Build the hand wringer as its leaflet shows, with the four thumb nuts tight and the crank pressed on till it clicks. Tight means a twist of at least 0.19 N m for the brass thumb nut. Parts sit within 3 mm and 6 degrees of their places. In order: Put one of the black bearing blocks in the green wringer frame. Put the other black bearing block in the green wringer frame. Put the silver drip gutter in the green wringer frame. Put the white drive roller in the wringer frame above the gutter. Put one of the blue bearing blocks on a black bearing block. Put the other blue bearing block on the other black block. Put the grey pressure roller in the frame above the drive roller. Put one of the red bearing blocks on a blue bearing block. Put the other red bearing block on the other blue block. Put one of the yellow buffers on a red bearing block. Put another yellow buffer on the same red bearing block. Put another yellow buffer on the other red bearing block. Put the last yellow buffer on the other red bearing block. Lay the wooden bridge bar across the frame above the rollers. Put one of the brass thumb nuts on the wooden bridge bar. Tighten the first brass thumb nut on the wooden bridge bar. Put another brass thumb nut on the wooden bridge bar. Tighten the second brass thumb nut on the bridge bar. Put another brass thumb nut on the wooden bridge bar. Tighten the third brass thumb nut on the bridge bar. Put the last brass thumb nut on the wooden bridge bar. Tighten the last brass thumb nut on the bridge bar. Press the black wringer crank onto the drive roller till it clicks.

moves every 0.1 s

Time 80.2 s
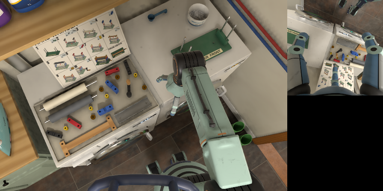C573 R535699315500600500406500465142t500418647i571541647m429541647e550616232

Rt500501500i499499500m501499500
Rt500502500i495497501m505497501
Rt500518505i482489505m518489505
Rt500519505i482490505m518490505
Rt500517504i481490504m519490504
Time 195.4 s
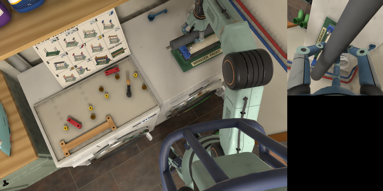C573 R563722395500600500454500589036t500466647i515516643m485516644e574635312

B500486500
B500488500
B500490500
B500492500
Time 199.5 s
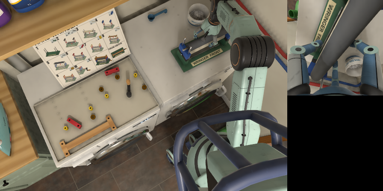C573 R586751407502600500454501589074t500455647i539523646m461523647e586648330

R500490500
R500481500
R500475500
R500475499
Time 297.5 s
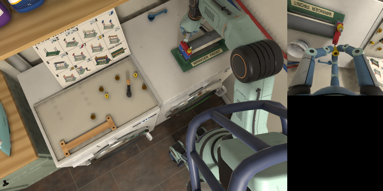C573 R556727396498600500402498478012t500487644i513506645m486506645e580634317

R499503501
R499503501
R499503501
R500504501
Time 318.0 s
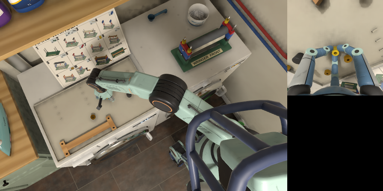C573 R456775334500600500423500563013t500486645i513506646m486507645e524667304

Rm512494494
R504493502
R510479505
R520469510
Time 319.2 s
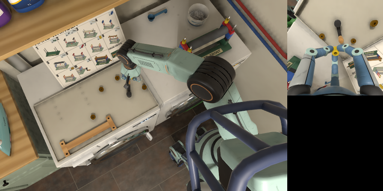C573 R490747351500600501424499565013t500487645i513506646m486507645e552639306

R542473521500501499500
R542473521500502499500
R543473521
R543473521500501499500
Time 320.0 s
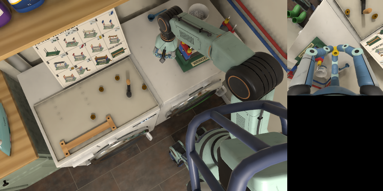C573 R530722371499600500427500568013t500487645i513506646m486507645e574627303

R546485524
R547491524
R549496524500501499500
R550501524
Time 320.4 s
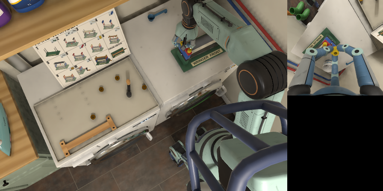C573 R548718380500600500428500569013t500487645i513506646m486507645e581626304

R549504525501502499500t500507497i486495493m513495494
R548504525
R548504525
R548504524500501500500
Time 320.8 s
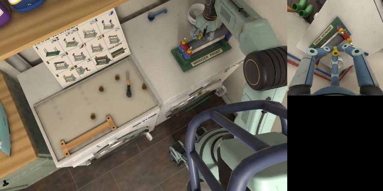C573 R570719390500600500429500571013t500487645i513506646m486507646e586628310

R550504525
R549503524500501499500
R548504524500502499500
R549504525
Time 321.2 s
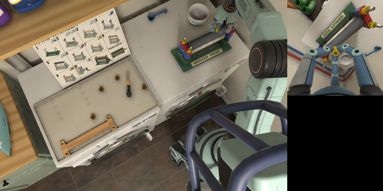C573 R594721402500600499431500572013t500487645i513506646m486507646e593633319

R549504524501501499500
R546504523501501499500
R541505520
R532506516
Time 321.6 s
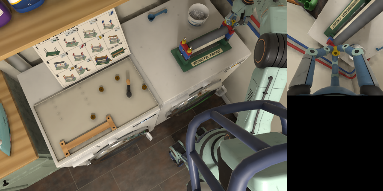C573 R614722412500600499432500573013t500487645i513506646m486507646e601641328

R522507511
R514506507
hold
hold
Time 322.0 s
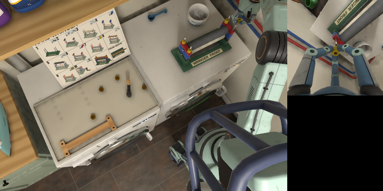C573 R621725416500600500432500573013t500487645i513506646m486507646e604644332

R499500500500501500500
hold
R500500500
hold
hold
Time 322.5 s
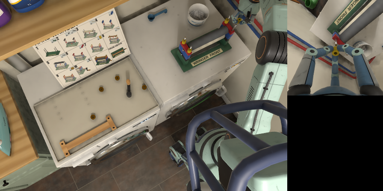C573 R620725415500600500432500574013t500487645i513506646m486507646e604644332

hold
R499502497501500500500
R497504494502500501500
R497505494502500501500
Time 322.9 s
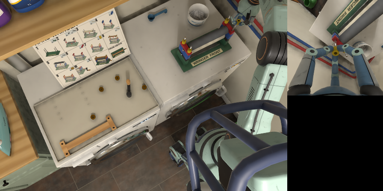C573 R620725414500600501432499574013t500487645i513506646m486507646e604643330

R499505497501500501500
R500504500
R500503501
R500503501
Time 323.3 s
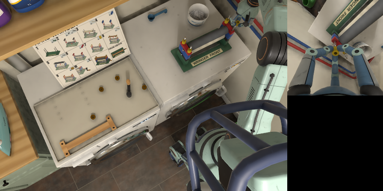C573 R619727414499600502432498574013t500487645i513506646m486507646e604642330

R501503501
R501503501
R500505500
R499507500
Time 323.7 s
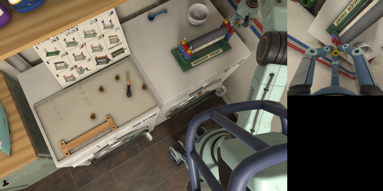C573 R620729414499600502432498574013t500487645i513506646m486507646e604643331

R500508500
R500509500
R500509500
R500505500
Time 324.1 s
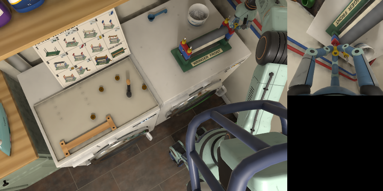C573 R620733414499600502432498574013t500487645i513506646m486507646e604644331

hold
hold
R500509500
R500518500
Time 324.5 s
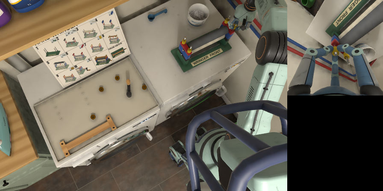C573 R620736414499600502432498574013t500487645i513506646m486507646e604644332

R500519500
R500513500
R500507500
hold
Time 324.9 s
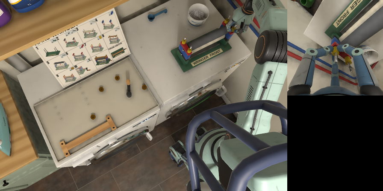C573 R620740414499600502432498574013t500487645i513506646m486507646e604646333

hold
Rt500503499i493498497m507497497
Rt500499500i499500500m501500500
Rt500498500i502501500m498501500
Rt500496500i503502500m496502500
Rt500496500i503502500
Rm497502500
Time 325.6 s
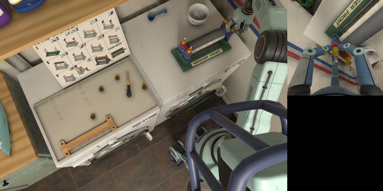C573 R620741414499600502432498574021t500482645i517508646m483509646e604646333

Rt500497500i503502500
Rt500497501i502502500
R500494500t500497501
R500485500m499501501
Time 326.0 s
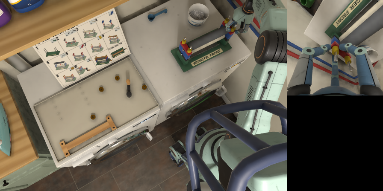C573 R620740414499600502432498574026t500479646i519510646m481510646e604645333

R500476500
R500471499i500501500
R500476499
R500489500
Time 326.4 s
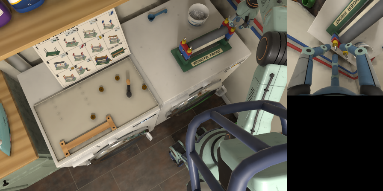C573 R620729414499600502432498574028t500478646i519511646m480511647e604642330

hold
hold
hold
Rt500504501i497498500m497502499
Rm496503500
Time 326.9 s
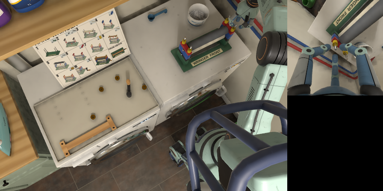C573 R620729414499600502432498574028t500478646i519511646m480511647e604643330

Rt500504501m495503501
Rt500506499i497498500m494503501
Ri497498500m494503501
Ri497498500m495503500
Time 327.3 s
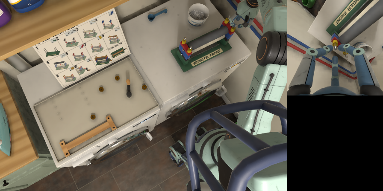C573 R620729414499600502432498574025t500486646i515509646m474515647e604643330

Rt500501500i497498500m495503500
Rm495503500
Rm495503500
Rm495503500
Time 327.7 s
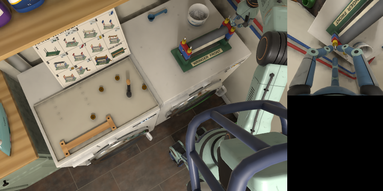C573 R620729414499600502432498574027t500487646i512507646m468518647e604643330

Rm494503500
Rm494503500
R498499499m495503500
R487496490500498500500m495503500
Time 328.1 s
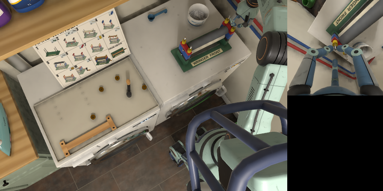C573 R619728414499600502432498574031t500487646i512507646m461522647e604642330

R475492480500497500500m495503499
R464488473500496500500m495503499
R459486469500495500500m496503499
R458486468500494500500
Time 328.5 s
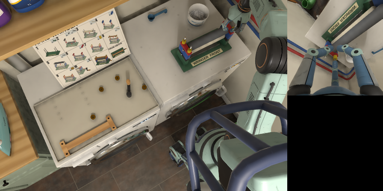C573 R605724403499600503428497569036t500487646i512507646m456525647e597633319

R458486468499494500500m499501500
R457486468499494500500
R457487468499494500500
R458489468499495500500
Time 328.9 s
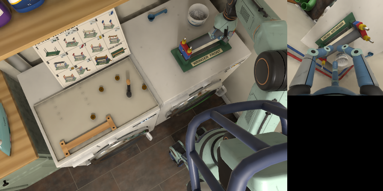C573 R587718389500600503422498563036t500487646i512507646m455526646e591626306

R457492467499495501500
R456497467499494501500
R456503467499494500500
R457509469499495500500
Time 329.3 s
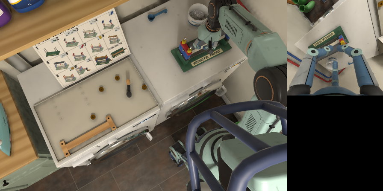C573 R568717375500600502417499556036t500487646i512507646m455526647e587622295

R457512469499495501500
R457514469499494501500
R458515469499494500500
R458515469500495500500
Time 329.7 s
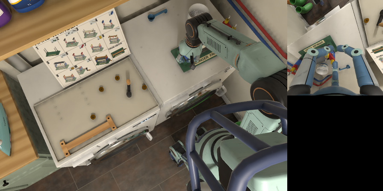C573 R549722361500600502413499549036t500487646i512507646m455526647e584621291

R457516468500495501500
R458515468499494501500
R459515469499494501500
R457515469499495501500
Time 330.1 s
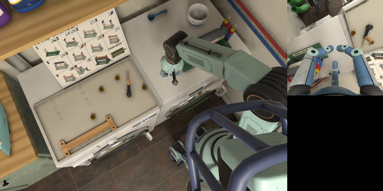C573 R533728349500600502409499542036t500487646i512507646m455526647e580621290

R457515469499495501500
R457515469500494501500
R458516468500494501500
R458515469499495500500
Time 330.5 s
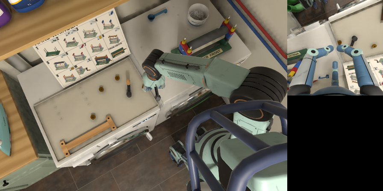C573 R515735335500600502406499535036t500487646i512507646m455526647e571624290

R458515470499495500500
R457516469499494501500
R457516468499494501500
R457515469499494501500
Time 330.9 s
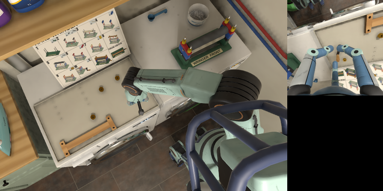C573 R494742319500600501403500526036t500487646i512507646m455526647e559629291

R457515469500495501500
R458515469500495501500
R457515468499494501500
R457516468499494500500
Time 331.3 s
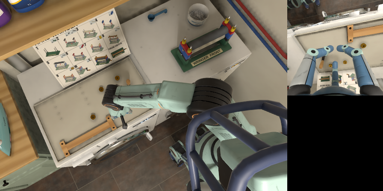C573 R478748307500600501402500519036t500487646i512507646m455526647e545636288

R457516469500495500500
R458515469500495501500
R458515469499494501500
R457515469499494501500
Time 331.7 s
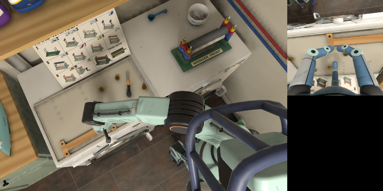C573 R457755292501600501400501509036t500487646i512507646m455526647e531647283

R459515470500495501500
R464515473500495501500
R469515477499496501500
R478514484499497501500
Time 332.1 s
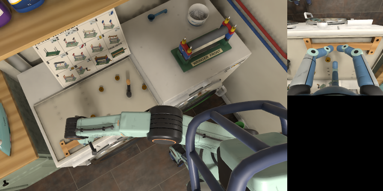C573 R441762279501600500400501502036t500487646i512507646m455526647e519661276

R486513491
R494508496
hold
hold
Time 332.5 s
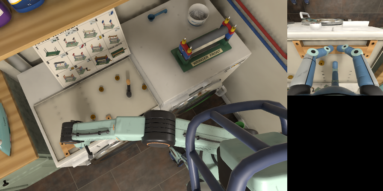C573 R438766277500600500400500501036t500487646i512507646m455526647e516665275

hold
hold
R501509501
R502518502
